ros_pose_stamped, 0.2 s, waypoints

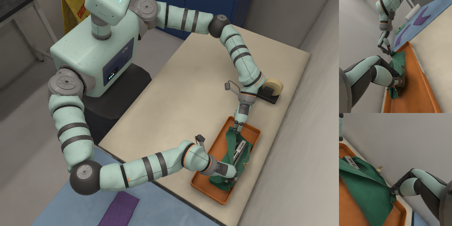R 687 -141 71, 22 18 -96, 95 17 25, 0, tips 9 40 104, 15 39 104, 1 42 107. L 635 32 63, 8 -25 -96, -29 92 -26, 0, tips 12 -32 105, 14 -42 105, 4 -38 105. Base. Camera 654 -457 883, -28 44 -85, 85 52 -1
right_pose: {position: {x: 0.6872, y: -0.1406, z: 0.0706}, orientation: {x: 0.627, y: 0.765, z: 0.142, w: 0.027}}
right_gripper: {position: 0.0000}
right_thumb: {thumb_x: 0.0092, thumb_y: 0.0404, thumb_z: 0.1038}
right_index: {index_x: 0.0154, index_y: 0.0393, index_z: 0.1044}
right_middle: {middle_x: 0.0011, middle_y: 0.0420, middle_z: 0.1072}
left_pose: {position: {x: 0.6353, y: 0.0324, z: 0.0632}, orientation: {x: -0.149, y: 0.980, z: -0.131, w: 0.020}}
left_gripper: {position: 0.0000}
left_thumb: {thumb_x: 0.0120, thumb_y: -0.0319, thumb_z: 0.1051}
left_index: {index_x: 0.0143, index_y: -0.0419, index_z: 0.1052}
left_middle: {middle_x: 0.0043, middle_y: -0.0382, middle_z: 0.1054}
base: {forward: 0.0000, left: 0.0000, turn_left: 0.000}

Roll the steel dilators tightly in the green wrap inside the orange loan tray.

right_pose: {position: {x: 0.6881, y: -0.1400, z: 0.0688}, orientation: {x: 0.624, y: 0.768, z: 0.144, w: 0.028}}
right_thumb: {thumb_x: 0.0142, thumb_y: 0.0531, thumb_z: 0.0990}
right_index: {index_x: 0.0165, index_y: 0.0305, index_z: 0.1005}
right_middle: {middle_x: 0.0040, middle_y: 0.0336, middle_z: 0.1027}
left_pose: {position: {x: 0.6422, y: 0.0331, z: 0.0665}, orientation: {x: -0.170, y: 0.977, z: -0.131, w: 0.022}}
left_thumb: {thumb_x: 0.0146, thumb_y: -0.0494, thumb_z: 0.0985}
left_index: {index_x: 0.0163, index_y: -0.0309, index_z: 0.1010}
left_middle: {middle_x: 0.0043, middle_y: -0.0333, middle_z: 0.1028}
